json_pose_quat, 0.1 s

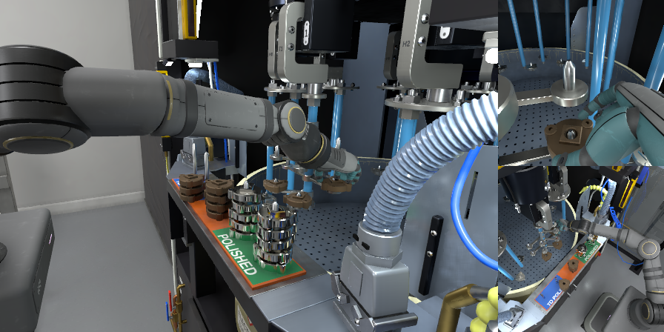R 705 -74 955, 40 55 -73, 81 -58 0, 34, tips 13 8 105, 12 70 105, 6 37 53. Base. Camera 283 -549 1163, 41 86 -29, 90 -43 1
{"arm": {"position": [0.705, -0.074, 0.955], "rotation": [0.167, -0.827, -0.426, -0.326], "gripper": 0.034, "thumb": [0.013, 0.008, 0.105], "index": [0.012, 0.070, 0.105], "middle": [0.006, 0.037, 0.053]}, "base": [0.000, 0.000, 0.000]}

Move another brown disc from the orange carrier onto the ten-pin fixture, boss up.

{"arm": {"position": [0.691, -0.091, 0.966], "gripper": 0.037, "thumb": [0.013, 0.004, 0.105], "index": [0.012, 0.074, 0.105]}}
